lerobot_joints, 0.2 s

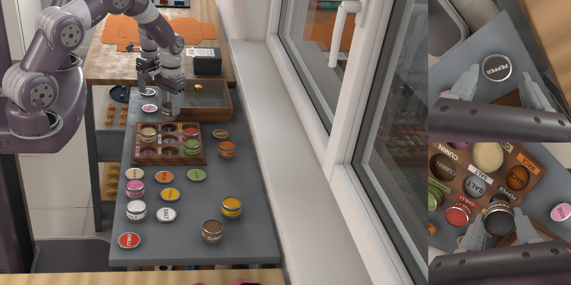R joints -39 37 18 84 1 41 -6, 407 98 102, -1 0 -100, -70 71 1, 49. L joints 35 29 30 106 0 15 -80, 338 381 35, 0 0 -100, 70 71 0, 70. Torso joints 694. Base. Camera 376 -1296 893, 11 83 -55, 99 -9 6
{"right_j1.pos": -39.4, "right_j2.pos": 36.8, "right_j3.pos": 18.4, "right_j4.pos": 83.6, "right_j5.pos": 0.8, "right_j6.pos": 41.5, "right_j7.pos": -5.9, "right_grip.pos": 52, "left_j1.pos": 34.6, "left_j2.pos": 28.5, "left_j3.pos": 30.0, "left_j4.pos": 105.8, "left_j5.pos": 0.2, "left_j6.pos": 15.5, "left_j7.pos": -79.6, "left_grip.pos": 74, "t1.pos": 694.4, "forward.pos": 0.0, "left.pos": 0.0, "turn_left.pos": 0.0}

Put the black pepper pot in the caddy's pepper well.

{"right_j1.pos": -39.5, "right_j2.pos": 38.7, "right_j3.pos": 19.2, "right_j4.pos": 82.8, "right_j5.pos": 0.8, "right_j6.pos": 39.7, "right_j7.pos": -5.9, "right_grip.pos": 41, "left_j1.pos": 34.7, "left_j2.pos": 28.6, "left_j3.pos": 30.0, "left_j4.pos": 105.7, "left_j5.pos": 0.3, "left_j6.pos": 15.5, "left_j7.pos": -79.6, "left_grip.pos": 74, "t1.pos": 694.4, "forward.pos": 0.1, "left.pos": 0.0, "turn_left.pos": 0.0}
